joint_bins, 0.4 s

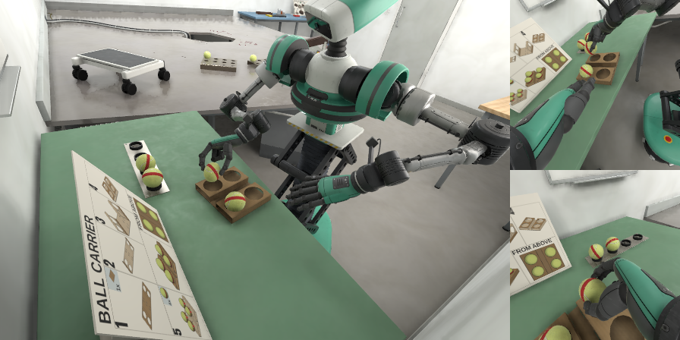R joints 45 25 -58 115 -8 -100 129, 542 -60 95, 60 33 -73, 48 -88 0, 46, tips 15 18 124, 23 78 125, 7 80 125, -10 43 56, -22 41 51. L joints 28 86 -26 116 114 -63 -26, 394 271 113, -26 -14 -96, -62 78 6, 29, tips 55 -104 74, 27 -144 96, 4 -153 102, -18 -145 98, -39 -123 85. Torso joints 228. Base. Camera 954 477 613, -60 -52 -60, -71 70 10

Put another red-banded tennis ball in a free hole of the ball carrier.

119 130 118 116 119 143 143 82 128 128 128 128 128 128 128 128 128 128 128 128 128 128 128 128 128 128 127 128 128 128 78 128 128 128 128 128 128 128 128 128 128 128 128 128 128 128 128 128 128 128
